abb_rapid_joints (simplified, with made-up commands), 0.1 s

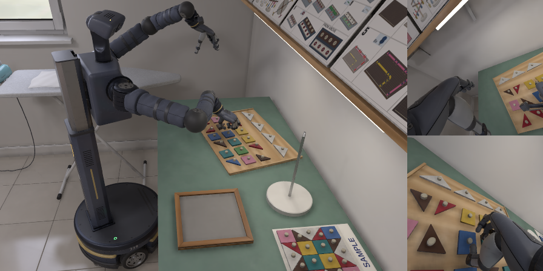R joints 84 59 -97 112 42 -79 92, 557 -307 859, 4 -2 -100, 86 -51 5, 17, tips 17 25 106, 17 69 108, 6 44 74, -10 40 66, -22 39 60. L joints 118 -1 -74 68 76 -101 67, 539 -90 1218, 0 0 -100, -100 0 0, 96, tips 15 12 123, 21 -106 124, 4 -106 125, -13 -107 122, -28 -104 102. Torso joints 623. Base. Camera -251 -1422 1740, 42 72 -56, 87 -49 2
T_ROB_R: MoveAbsJ [84.3,59.0,-96.8,112.4,42.3,-79.1,92.1], v10, fine, tool0;
T_ROB_R: g_MoveTo 16.5;
T_ROB_R: Set_thumb [17.0,24.7,106.5];
T_ROB_R: Set_index [17.4,68.8,107.9];
T_ROB_R: Set_middle [6.2,43.6,74.5];
T_ROB_R: Set_ring [-9.7,40.1,66.1];
T_ROB_R: Set_little [-21.5,39.1,60.1];
T_ROB_L: MoveAbsJ [118.5,-1.5,-74.4,67.9,75.9,-101.2,66.8], v10, fine, tool0;
T_ROB_L: g_MoveTo 96.0;
T_ROB_L: Set_thumb [15.1,12.0,123.1];
T_ROB_L: Set_index [21.1,-105.7,124.2];
T_ROB_L: Set_middle [4.0,-106.2,125.3];
T_ROB_L: Set_ring [-12.5,-106.9,121.6];
T_ROB_L: Set_little [-28.1,-104.4,102.2];
Set_torso [623.4];
Set_base [0.0,0.0,0.0];

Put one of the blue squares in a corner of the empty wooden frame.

T_ROB_R: MoveAbsJ [84.0,58.9,-96.9,112.3,42.0,-78.9,92.2], v20, fine, tool0;
T_ROB_R: g_MoveTo 14.9;
T_ROB_R: Set_thumb [17.0,27.1,106.5];
T_ROB_R: Set_index [17.4,66.3,107.9];
T_ROB_R: Set_middle [6.1,43.6,74.6];
T_ROB_R: Set_ring [-9.7,39.9,66.5];
T_ROB_R: Set_little [-21.4,39.1,60.2];
Set_base [0.1,0.0,0.0];
